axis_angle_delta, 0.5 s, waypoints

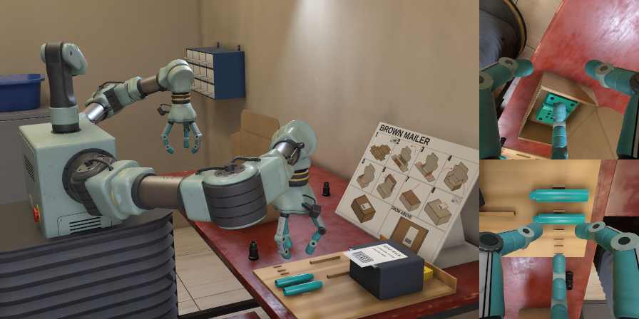R 409 -385 96, 0 0 -100, -81 59 0, 44, tips 0 -30 146, 25 15 147, -26 15 146. L 440 310 171, 0 0 -100, 55 83 0, 67, tips 0 41 144, 36 -20 144, -36 -20 144. Base. Camera -209 -1326 604, 44 86 -26, 88 -47 -3

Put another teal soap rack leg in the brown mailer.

right position: 0.0 0.0 -7.0; rotation: -0.02 0.94 0.34 0.2; gripper: 4.3; thumb: 0.0 0.0 0.0; index: 0.0 0.0 0.0; middle: 0.1 0.0 0.0
left position: 0.0 0.0 0.0; gripper: 6.6; thumb: 0.0 0.0 0.0; index: 0.0 0.0 0.0; middle: 0.0 0.0 0.0
base: 0.0 0.0 0.0
